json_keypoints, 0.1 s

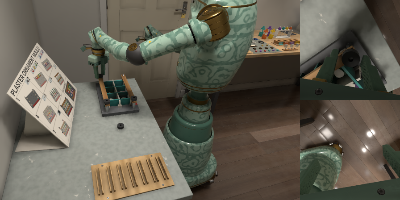R 356 -384 -10, 0 0 -100, 0 -100 0, 110. L 556 88 85, -1 0 -100, -39 -92 0, 40. Base. Camera 201 1098 679, 6 -82 -58, -99 -13 8
{"right": {"points": [355.6, -384.2, 110.4, 355.5, -319.1, -9.5, 355.5, -449.1, -9.6]}, "left": {"points": [556.6, 87.5, 204.6, 544.1, 60.0, 84.6, 567.4, 115.5, 84.5]}, "base": [0.0, 0.0, 0.000]}

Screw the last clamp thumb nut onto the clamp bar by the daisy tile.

{"right": {"points": [355.5, -384.0, 110.6, 355.4, -318.9, -9.3, 355.4, -448.9, -9.4]}, "left": {"points": [551.2, 97.6, 225.0, 539.6, 69.6, 105.1, 561.2, 125.9, 105.0]}, "base": [0.1, 0.1, 0.000]}
